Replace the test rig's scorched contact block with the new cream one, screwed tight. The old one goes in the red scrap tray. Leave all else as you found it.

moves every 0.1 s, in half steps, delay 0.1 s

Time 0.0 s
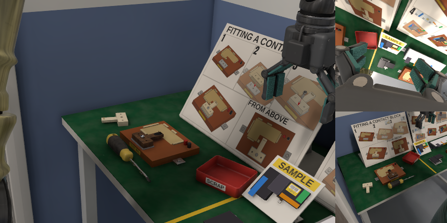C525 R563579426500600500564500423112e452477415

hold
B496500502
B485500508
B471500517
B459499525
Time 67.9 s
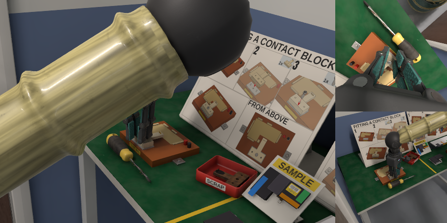C525 R487619477500600500409500541021e510528363

R503502499500460500479
R500500500
hold
R500498500500500500500
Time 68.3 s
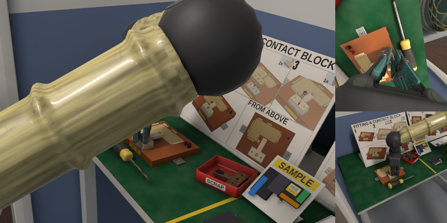C525 R489620476500600500400500508010e512531362

hold
hold
R495498501500538500500
R489498503500574500500e480472509
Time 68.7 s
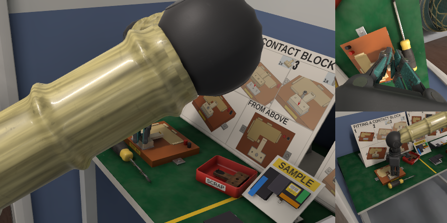C525 R489620476500600500401500511010e512531362

R488500505500594500500e476466513
R489500507500604500500e472460516
R489500510500608500500e465456519
R493500512501610498500e461454523
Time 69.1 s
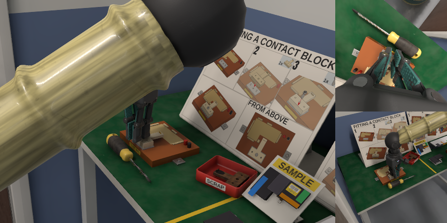C525 R486620478500600500440500580010e505522366

R495500513501612498500e458454524
R499500513500612500500e454452526
R502500513500614500500e450452529
R505500512499616497500e445450530
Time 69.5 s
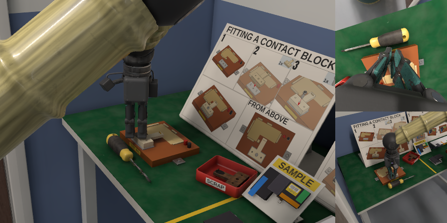C525 R485620480499600500509500600010e499515370

R507500511499618497500e440450534
R510500511499618497500e436452534
R512500507499618497500
R514500504499618497500
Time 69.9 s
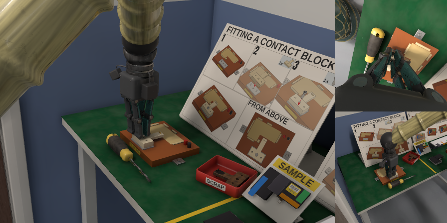C525 R487620483499600500583500556010e487505377

R514500499499616497500
R514500497498616499500e426460538
R513500494498618499500e426464538
R512500491498618499500
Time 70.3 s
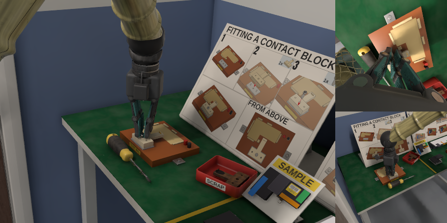C525 R490620484499600501596501472010e472496384

R510500487497616498500
R508500486497616498500
R505500484498616499500
R501500482498616499500e411484545
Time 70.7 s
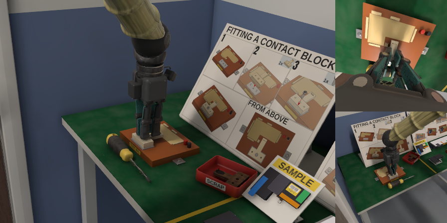C525 R492620481499600501540501408010e455490393

R499500483498616499500e410490546
R496500484497616498500e407496552
R492500486497610501500
R491500488497598501510
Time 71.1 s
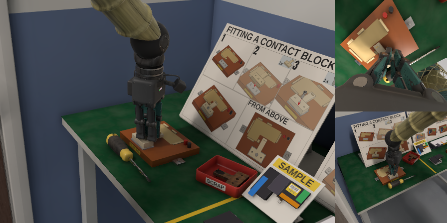C525 R492621478500600501455501411010e437487402

R492498493498566499507
R497498498498528499500
hold
hold
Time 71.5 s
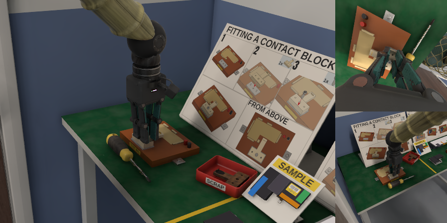C525 R491620477500600501424501435017e425488409

hold
hold
hold
R500500500500494500500
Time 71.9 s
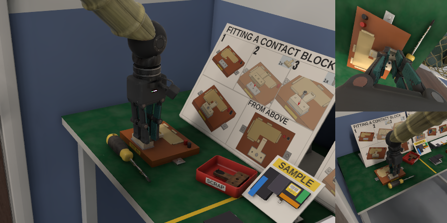C525 R491621477500600500424500435017e425488409

R501500503500464500500
R505500508500430500500
R507500511500402500500
R506500513498388499500
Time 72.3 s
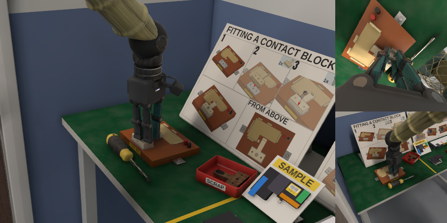C525 R492621478500600500462500408017e435487403

R501498514498384499500e589506453
R498498515500384500500
R496500514499384502500
R493500512499384502500
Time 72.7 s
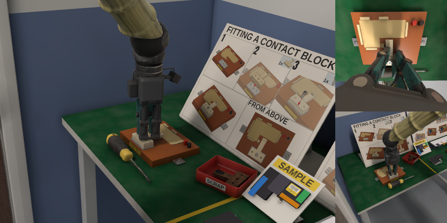C525 R492620481500600500536500407017e449489396

R488500512500384500500
R487500506500384500500e582528460
R485500505500382500500e583532458
R485500502500382500500e578536463
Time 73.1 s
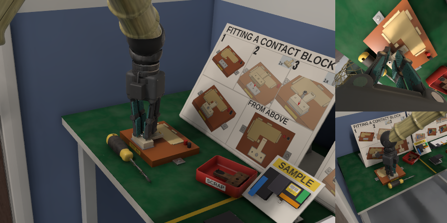C525 R490620483500600500595500469017e467493387

R484502500499384502500e573540464
R486500496499384502500e570542465
R488500493500384500500e565544464
R487500490500384500500e564546466
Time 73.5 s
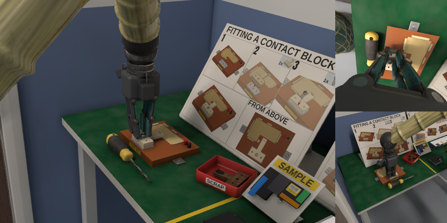C525 R487620483500600500578500562017e486504377

R490500489499382502500
R494500487499384502500
R497500486500386500500
R499500486500388500500e551550470
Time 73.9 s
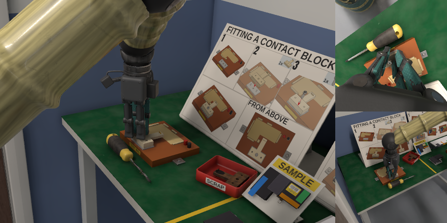C525 R485620480501600500503500600017e498514370

R501500487499388502500e550554471
R505502487499388502500e545550475
R507500488500390500500e538546479
R508500491500392500500e534544483
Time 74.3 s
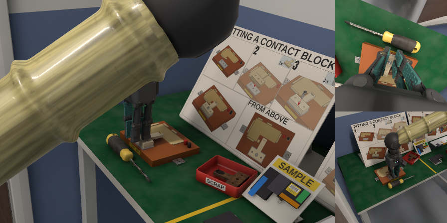C525 R486620477500600500428500569017e507524364

R510500494499398502500e529542487
R511500497499406502483e525538489
R508500498500434500500e516526493
R503500499500470500500
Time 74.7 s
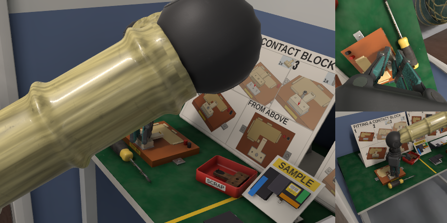C525 R488620476500600500401500514012e512531362

hold
hold
hold
R495500501500538500500
R489500503499576497500e482472510
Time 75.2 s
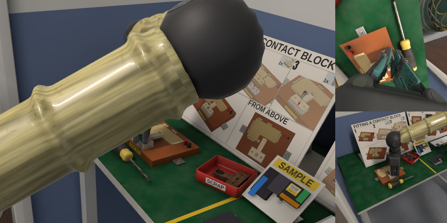C525 R489620476499600500401499511009e512531362

R488500505499596497500
R489500507500604500500
R489500510500608500500
R493500512500608500500e464456521
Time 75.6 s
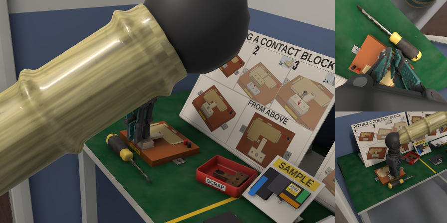C525 R486620477500600500426500567009e507525364

R495500513501610498500e463460522
R497500512501612498500
R502500513501614498500
R503500514501616498500
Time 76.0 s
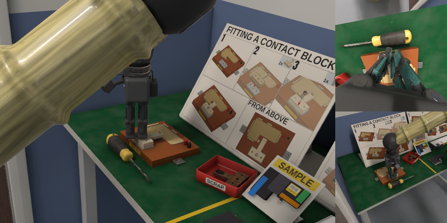C525 R485620480500600500499500600009e499515370

R507500511501620498500e444452532
R510500511500620500500
R512500507498620499500
R514500504499618497500
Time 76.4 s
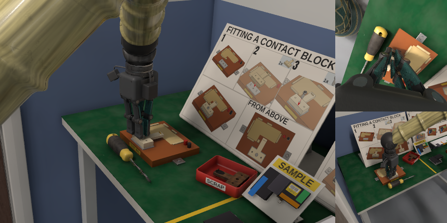C525 R486620483499600501577500564009e488505376

R513500501499618497500e427456536
R514500497499620497500e426462538
R513500494498620499500
R512500491498618499500
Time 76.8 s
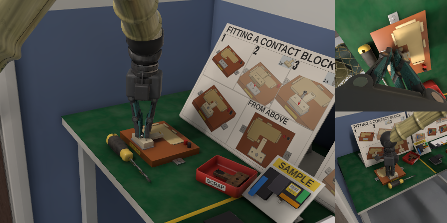C525 R490620484499600501598501480009e473496384

R510500487498618499500
R506500485497618498500
R505500484497618498500e411478547
R500500484498618499500
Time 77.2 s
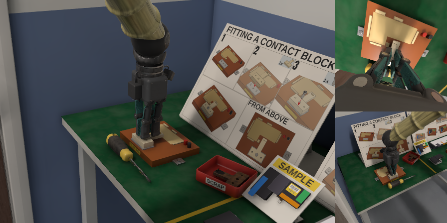C525 R492621482499600501546501411009e456490392

R498500485498618499500
R493500484497618501500
R491500488498612499500
R490500489498600499500
